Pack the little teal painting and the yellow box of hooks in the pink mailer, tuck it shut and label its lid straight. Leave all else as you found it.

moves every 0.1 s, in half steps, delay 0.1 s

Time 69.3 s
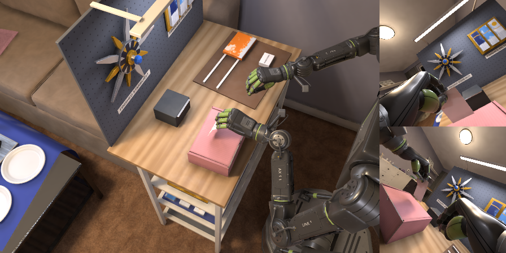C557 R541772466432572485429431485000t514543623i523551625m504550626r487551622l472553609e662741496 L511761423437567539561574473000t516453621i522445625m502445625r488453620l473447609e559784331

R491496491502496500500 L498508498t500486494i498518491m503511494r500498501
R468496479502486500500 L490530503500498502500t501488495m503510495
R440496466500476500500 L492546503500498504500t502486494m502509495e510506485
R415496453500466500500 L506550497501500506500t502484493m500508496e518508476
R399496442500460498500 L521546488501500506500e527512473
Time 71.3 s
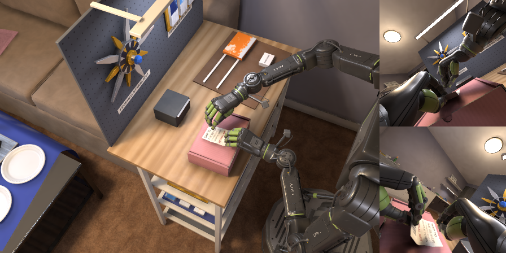C557 R504777431448573456444432453000t514543623i523551625m504550626r487551622l472553609e611745484 L519785420431560540555580476000t513457623i521449624m503446625r488452620l472449609e572788319

R528518481500468500500 L500500498
R528520483500476500500
R523524486500488500500
R515524490 Lt507470484i498519490
R512522495
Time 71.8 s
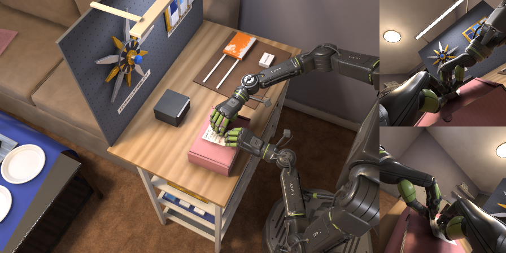C557 R510783427456573448453432444000t513544622i522551626m504551626r487551622l472553609e611748482 L519785420431560540555580476000t513457623i521449624m503446625r488452620l472449609e572788319

R508516495t502511495i499491496m500495497 L500498498500500500500
Rt504523488i498483492m501491495
Rt506530482i497479489m501488493
Rt506526485i499479490m501487494r500496500l500496500
R500506498t507522489i502482492m501488495 Lt506475488i499516492m502509495r501504498
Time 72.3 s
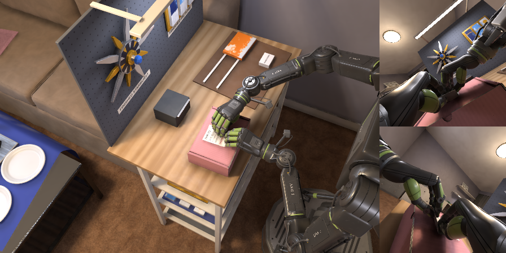C557 R511784427456573448453432444000t512549620i520550625m502551626r487550622l472552609e612749482 L519785419431560540555580475000t513457623i520448624m503447625r488451620l472449609e572788319

R494506503t506516492i500486494m503490496 Lt502490496i500506497m501504498r500501499
R488508505t505512495i500489495m503492496 Lt500501500i499499500m499499500r500499500l500499500
R481506508t505507498i500491497m502493497 L502496500t499503500i499497500m499497500r500497500l500497500
R473506513t503502500i498495498m500495498 L504494498t499505500i500496500m499495500r500495500l499495500
R469506513t502500501i498495498 L506492497t501508500i500492500m500492500r499488501l500488500
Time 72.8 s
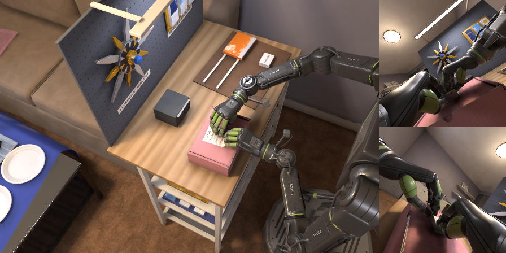C557 R507784428456573447453431444000t513547622i522550626m503551626r487547622l472549609e608749480 L519785419431560540555580476003t513463624i521445624m503444625r488448620l472446609e572788319

R471506515 L506492495t502507500i500494501r500490501l500490500
R477506512 L506492497t502506500i500496501m501496501l500493500
R483506510 L506494497t502503500r500498500l500497500
L508494497i500499500
R502508500 Lt502499500
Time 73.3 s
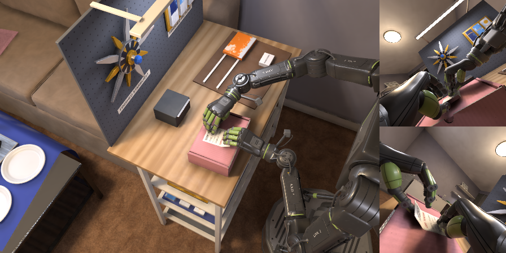C557 R501784431456573447453431444000t513547622i521551626m503551626r487547622l472549609e603748477 L519784419431560540555580476020t514473625i521438625m504437626r487438621l472435609e572788319

R510508497 Lt502497499
R517508492 Lt502496499
R525508489 Lt502496499
R527508487t504498501i500497499m501498498r500504500l500504500
R525508489t504501500i499495498m501495497r501500500l500501500
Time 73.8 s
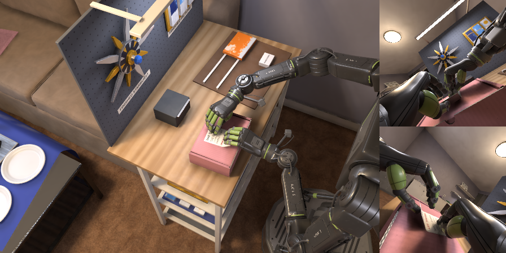C557 R505784429455573448453431444000t512547622i521550625m503551627r487548622l472550609e607748479 L520784419431560540555580476017t515470624i521438625m504437626r487438621l472435609e572788319

R521508490t504499501i499497499m501497498r500503500l500503500 Lt501498500
R513506493t504501500i499496498
Rt504502500i500495498m501496498
R504506498t504503499m501495497
Ri499494498
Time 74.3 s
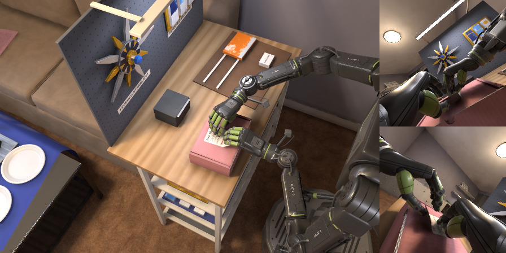C557 R508784428456573448453432444000t512548622i522550625m504552627r487551622l472553609e609749481 L520784419431560540555580476015t516468624i521438625m504437626r487438621l472435609e572788319

Rt504502500i499496498m501496498 Lt500499501
Rt503499501i499497499 Lt500500501
Rt503496501i500498499m500497498
Rt502495501i500499499m500497498 L502500500
Rt502496501m500497499
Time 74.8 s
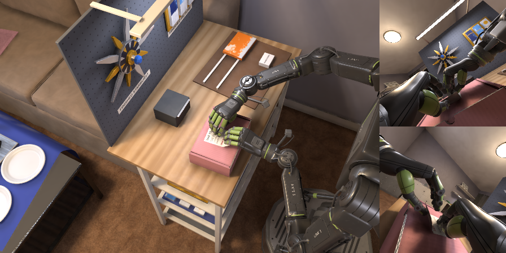C557 R508784428456573448453432444000t512547621i522550626m504553626r487551622l472553609e609749481 L520784419431560540555580476015t515467625i521438625m504437626r487438621l472435609e572788319

Ri500499500m500498499 Lt500501500
Rt503508496i500493497m500495497 L500498500
Rt503513494i500490496m500493497
R504504498t503511495i499489496m501491497r500496500l500496500 L502496498t500510500i500490501m500490500r500490500l500490500
R506504497t503505498i498494498m501492498 L506492497i500490501
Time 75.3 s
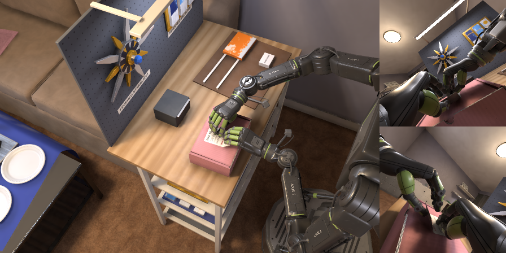C557 R508785428456573448453432444000t513549620i525547625m503552626r487550622l472552609e610749481 L520784419431560540555580476020t515471625i521435626m504435626r487435621l472432609e572788319

R510504497t502499501i497498499m501494498 L512490495i500493500
R514506495t502498501i497499499 L517486492
R517506492 L521480486
R521506490t504501501i498498499m502494497 L524468481t500501500
R523506488t504501501 L510466465498504500500e488492467
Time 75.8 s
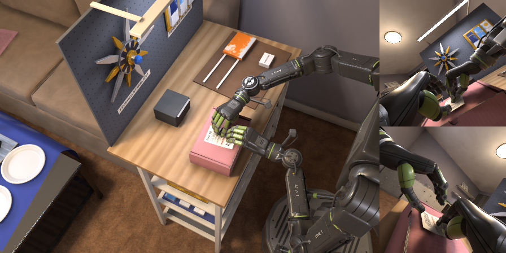C557 R511785427455573448453432444000t512547621i521547624m503552627r487547622l472549609e612749482 L524779417431560540555580476035t515478625i521428626m504427626r487428621l472425609e574789317

R525506487 L483470433494510501500e464472423
R525506485 L454476410492514501500e446448387
R525506485 L440480404492516499500e437426376
R523506486 L430482409491516495500e433406380
R521504490 L421486420489516489500
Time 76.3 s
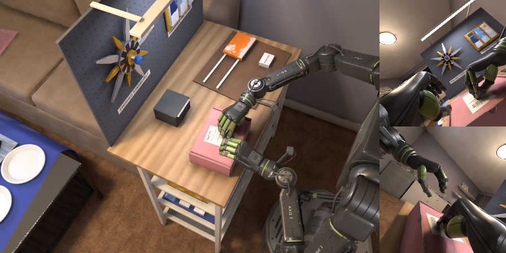C557 R516785424456573448453432444000t511548622i521547624m504552627r487547622l472549609e617749485 L513773395437564544553577463036t515479625i521428626m504427626r487428621l472425609e560773289

R521504492 L423488436489512487500
R517506494500500500500t504497501i500501500m500497497r500504500l500502500 L437492452491508489500
R515504494t504498501l500504500 L458494468495504492500
R514504497t504500500i500497499m501493497r500499500l500499500 L482496484
R512504497 L498498496
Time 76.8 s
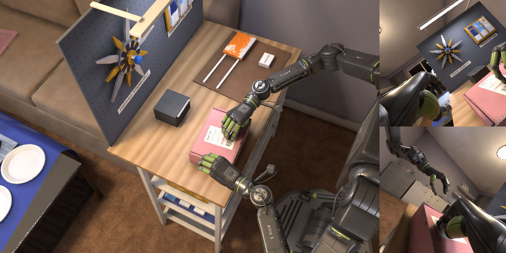C557 R520785422456573448453432444000t511548621i521547625m503553627r487550622l472551609e619750486 L499772383447572544556569455036t515479625i521428626m504427626r487428621l472425609e552754276

Rt504500501
L502498502
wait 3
R502506500
R502508500
Rr500499500
R502504500
R502480500
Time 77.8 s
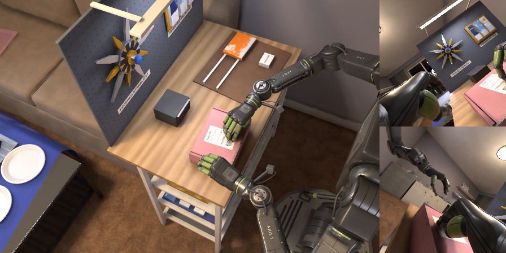C557 R521785422455573448453431444000t512548622i522548625m504553627r487547622l472548609e620750486 L499772383446572544556570455036t515479625i521428626m504427626r487428621l472425609e552754276

R505452506
R516432533500512500500t504497501i499502500m500497497r500504500l500504500
R529432565500526502500
R540446592498536502500t504499501i499500500
R546458608498540502500t504504499i500497499m501495498
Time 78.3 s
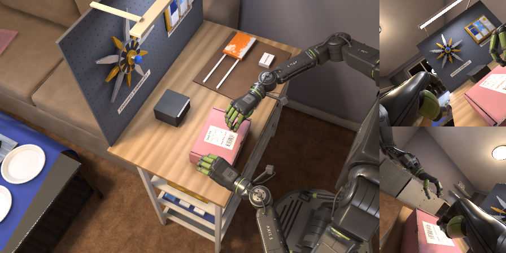C557 R524772431449573454446431451000t511547622i521548625m503553626r487550622l472552609e632740495 L498772383446572544556570455036t515479625i521428626m504427626r487428621l472425609e552754276

R548466612498542502500t505507498i500496498m501494497r500500499
R545470606498540502500t505505498m501494497
R537474587498534502500t504499501i499500500m500496498r500501500
R527480564500524502500t503497501i500501500m500497498
R514488533500514502500t503497501
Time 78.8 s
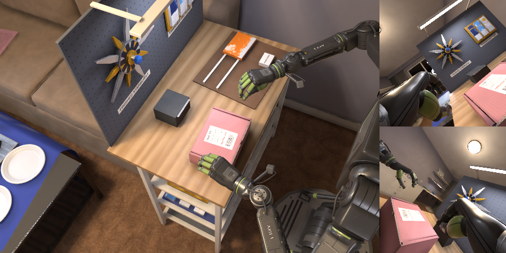C557 R535764459435571473434430473000t512548622i521549625m503553627r487550621l472552609e654735499 L499772384446572544556570455036t515479625i521428626m504427626r487428621l472425609e552754276

Ri501500500
Rt502497501
Rm500497499
R504496500t502496501i500501501m500498499l500501500
R515488506500502500500t502490502i501506502m500504500r500506501l499506501
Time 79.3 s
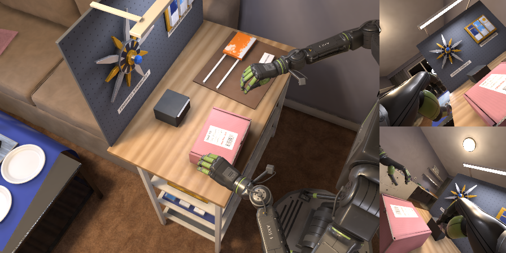C557 R536763462433571476434429476000t512547621i522549625m503553627r487551621l472553609e655736499 L498772384446572544556570455036t515479625i521428626m504427626r487428621l472425609e552754276

R525480511500504500500t501479502i501517502m499515500r500512501l499515501
R532476515500506500500t501473502i501521501m500518501r500522501l500520500
R530476515500506500500i501520499m501517499r500517500l501514500
R517486508t501490500i499512499m501509499l501509499
R506494501r500504499l501505499
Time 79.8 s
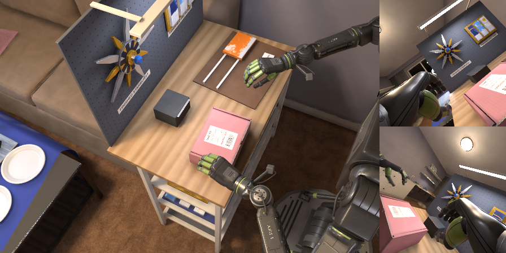C557 R542758466432571479433429479040t513519624i523574626m504574626r487573622l472574610e663731499 L499772384446572544556570455036t515479625i521428626m504427626r487428621l472425609e552754276

Rt501499500
Ri499500500
Rt501501500i499499499
hold
Rt501501501
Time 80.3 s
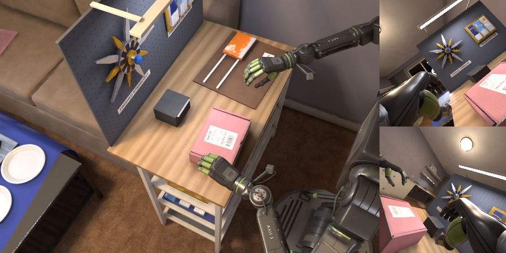C557 R542758465433571479432429479041t515519624i521574625m504575626r487575621l473577609e663731499 L499772384446572544556570455036t515479625i521428626m504427626r487428621l472425609e552754276

hold
hold
hold
hold
hold
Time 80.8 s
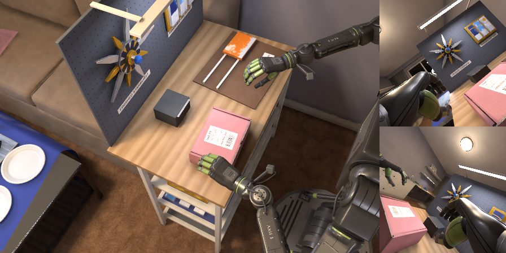C557 R542758465433571479433429479040t515519625i521574625m504575626r487575621l473577609e663731499 L499772384446572544556570455036t515479625i521428626m504427626r487428621l472425609e552754276

done
